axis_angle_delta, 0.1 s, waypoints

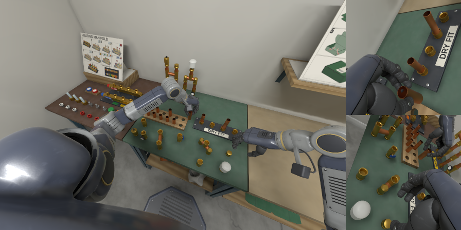R 386 -168 989, 0 0 -100, 33 94 0, 40, tips 15 19 124, 24 75 125, 6 75 125, -10 40 66, -21 39 59. L 534 95 944, 0 0 -100, -77 63 0, 13, tips 16 -33 123, 24 -61 125, 6 -63 125, -10 -41 58, -21 -40 53. Base. Head 22 51. Camera 104 29 1446, 59 24 -77, 37 -93 0

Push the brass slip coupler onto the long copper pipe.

right position: -3.7 9.3 -8.0; rotation: 0.00 -0.01 1.00 17.6; thumb: 0.0 0.0 0.0; index: 0.0 0.0 0.0; middle: 0.0 0.0 0.0; ring: 0.0 0.0 -0.1; little: 0.0 0.0 0.0
left position: 3.7 -9.3 2.0; rotation: -0.03 -0.09 -1.00 3.8; gripper: 0.1; thumb: 0.2 -1.6 -0.6; index: -0.2 0.8 -0.3; middle: 0.1 0.8 -0.4; ring: 0.0 -0.1 -0.2; little: 0.0 -0.2 -0.2
base: 0.0 0.0 0.0
head: -0.6 0.0
